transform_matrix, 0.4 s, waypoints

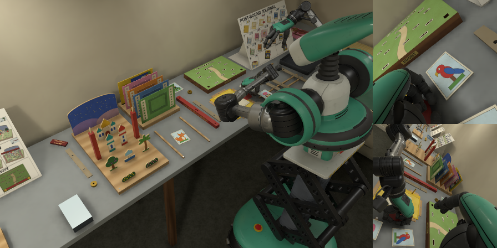R 481 -287 225, 5 25 -97, 23 94 26, 96, tips 15 -12 123, 24 105 125, 7 106 125, -10 40 66, -22 39 59. L 475 -134 -3, 0 0 -100, -100 -3 0, 3, tips 18 -34 106, 18 -60 108, 6 -43 74, -10 -40 66, -22 -39 60. Base. Camera -298 953 992, 56 -47 -68, -65 -76 0
right matrix: -0.973 0.226 0.054 0.481 0.232 0.939 0.255 -0.287 0.007 0.261 -0.965 0.225; gripper: 0.096; thumb: 0.015 -0.012 0.123; index: 0.024 0.105 0.125; middle: 0.007 0.106 0.125; ring: -0.010 0.040 0.066; little: -0.022 0.039 0.059
left matrix: 0.027 -1.000 -0.003 0.475 -1.000 -0.027 0.000 -0.134 0.000 0.003 -1.000 -0.003; gripper: 0.003; thumb: 0.018 -0.034 0.106; index: 0.018 -0.060 0.108; middle: 0.006 -0.043 0.074; ring: -0.010 -0.040 0.066; little: -0.022 -0.039 0.060
base: 0.000 0.000 0.000

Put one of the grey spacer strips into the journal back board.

right matrix: -0.973 0.226 0.054 0.481 0.232 0.939 0.255 -0.287 0.007 0.260 -0.965 0.225; index: 0.023 0.106 0.125; little: -0.021 0.039 0.059
left matrix: 0.027 -1.000 -0.003 0.475 -1.000 -0.027 0.001 -0.096 -0.001 0.003 -1.000 -0.004; index: 0.018 -0.061 0.108; middle: 0.006 -0.044 0.074; ring: -0.010 -0.040 0.065; little: -0.021 -0.039 0.060
